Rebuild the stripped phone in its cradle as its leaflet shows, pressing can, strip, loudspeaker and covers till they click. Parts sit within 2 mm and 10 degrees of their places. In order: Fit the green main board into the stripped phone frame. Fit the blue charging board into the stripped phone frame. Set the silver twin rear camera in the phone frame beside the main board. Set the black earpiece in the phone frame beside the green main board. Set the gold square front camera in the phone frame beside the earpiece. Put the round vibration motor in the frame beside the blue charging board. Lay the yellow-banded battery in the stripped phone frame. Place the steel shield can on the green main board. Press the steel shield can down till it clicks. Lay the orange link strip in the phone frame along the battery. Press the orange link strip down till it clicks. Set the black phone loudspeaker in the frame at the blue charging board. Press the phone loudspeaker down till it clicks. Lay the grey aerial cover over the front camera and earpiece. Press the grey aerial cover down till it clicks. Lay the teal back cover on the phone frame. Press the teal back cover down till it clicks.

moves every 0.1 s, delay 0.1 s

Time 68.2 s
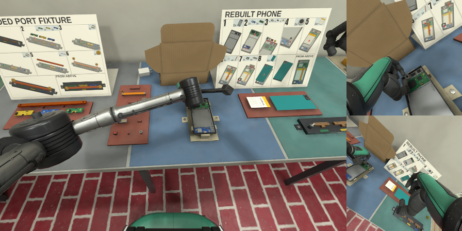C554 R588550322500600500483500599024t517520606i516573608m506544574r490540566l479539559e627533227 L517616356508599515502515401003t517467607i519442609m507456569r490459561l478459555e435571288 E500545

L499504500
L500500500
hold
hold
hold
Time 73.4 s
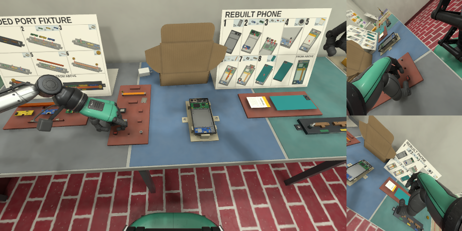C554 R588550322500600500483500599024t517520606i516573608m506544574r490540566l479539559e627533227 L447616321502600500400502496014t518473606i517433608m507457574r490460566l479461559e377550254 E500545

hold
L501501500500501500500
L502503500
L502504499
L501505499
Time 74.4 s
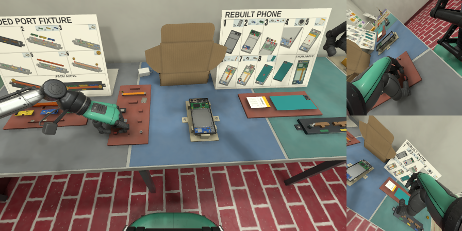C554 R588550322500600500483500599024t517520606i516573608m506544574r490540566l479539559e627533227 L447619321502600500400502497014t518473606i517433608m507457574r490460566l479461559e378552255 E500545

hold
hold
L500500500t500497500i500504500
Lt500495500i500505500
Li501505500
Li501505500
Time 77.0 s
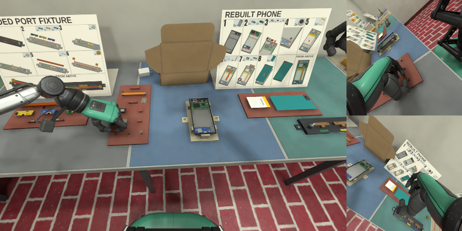C554 R588550322500600500483500599024t517520606i516573608m506544574r490540566l479539559e627533227 L448615321502600500400502497004t518468606i518442608m507456569r490459561l478459555e378551255 E500545

L537468516500500501500
L547478521500500502500
L552489524
L554496524500500501500
L554498524500500501500e540504539
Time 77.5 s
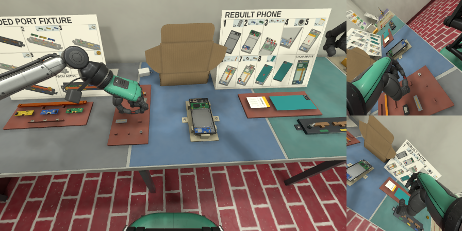C554 R588550322500600500483500599024t517520606i516573608m506544574r490540566l479539559e627533227 L469602330500600499400500497004t518468606i518442608m507456569r490459561l478459555e389552272 E500545

L554500524500499501500
L554500524501499502500
L554500524
L554501524501500501500
L554505525501500501500e558495520
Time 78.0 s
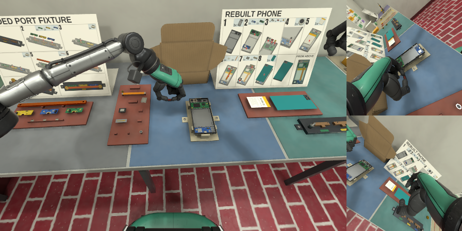C554 R588550322500600500483500599024t517520606i516573608m506544574r490540566l479539559e627533227 L498601343497600498400497496004t518468606i518442608m507456569r490459561l478459555e414554290 E500545

L551509524501499501500
L541516519
L529523513501500501500
L517523509
L509519505
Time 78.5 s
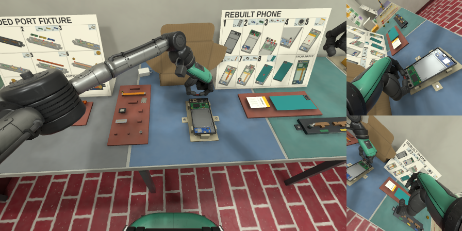C554 R588551322500600500483500599024t517520606i516573608m506544574r490540566l479539559e627533227 L523608354494600497400494496004t518468606i518442608m507456569r490459561l478459555e444553297 E500545

L503512502
L501504501
hold
hold
hold
L499502500501499499500
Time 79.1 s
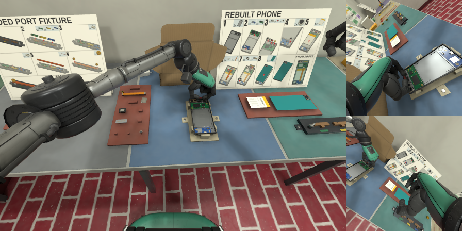C554 R588550322500600500483500599024t517520606i516573608m506544574r490540566l479539559e627533227 L525613355494600498400494496004t518468606i518442608m507456569r490459561l478459555e449555296 E500545

L499504501501498499500
L499505501
L500504500
L500503500
L500502500
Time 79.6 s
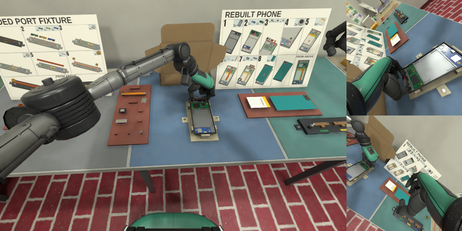C554 R588550322500600500483500599024t517520606i516573608m506544574r490540566l479539559e627533227 L525615356495600499400495494004t518468606i518442608m507456569r490459561l478459555e449556296 E500545

L500503500
L500503500
L500503500
L500500500
hold
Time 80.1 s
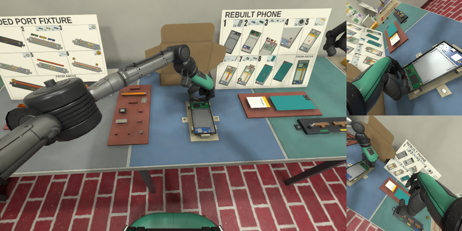C554 R588550322500600500483500599024t517520606i516573608m506544574r490540566l479539559e627533227 L525617356495600499400495494004t518468606i518442608m507456569r490459561l478459555e449557296 E500545

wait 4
L500499500
hold
hold
Li500502500
Lt500499500i500501500
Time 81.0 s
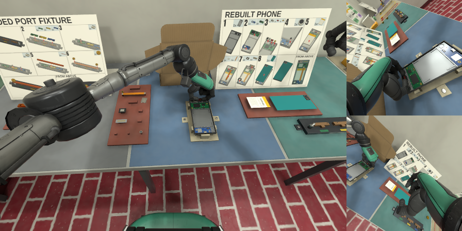C554 R588550322500600500483500599024t517520606i516573608m506544574r490540566l479539559e627533227 L525616356495600499400495494004t518468606i518442608m507456569r490459561l478459555e449556296 E500545

Lt500501500i500499500
Lt500502500
Lt500503500i500497500
Lt500505501i499493500m500500502r500500502l500500501
Lt500503500i499493500m500500503l500500502
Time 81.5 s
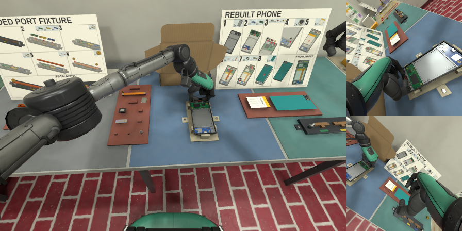C554 R588550322500600500483500599024t517520606i516573608m506544574r490540566l479539559e627533227 L525616356495600499400495494006t518469606i518441608m507456569r490459561l478459555e449556296 E500545

Li499493500
L499499499i500498500m500500502r500500502
L499495499m500500502l500500501
L500491501i500501500r500500502
L500488505m499500502
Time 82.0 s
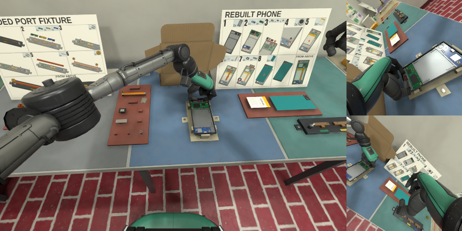C554 R588550322500600500483500599024t517520606i516573608m506544574r490540566l479539559e627533227 L525616356495600499400495494013t518472606i517433608m507457572r490459564l478459557e448556296 E500545

L500488508l501501501
L499492506r500501501
hold
Ll500501501
hold
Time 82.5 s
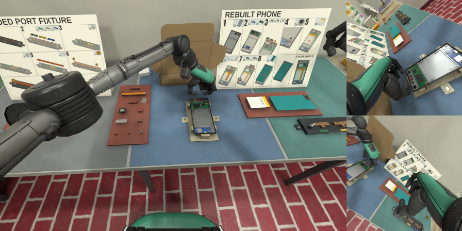C554 R588550322500600500483500599024t517520606i516573608m506544574r490540566l479539559e627533227 L525611358495600499400495494013t518472606i517434608m506457574r490460566l479461559e450554296 E500545

L500498498500499500500
L500489491500497500500
L496480482500494499500
L484479474500489499500
L471483470500485499500
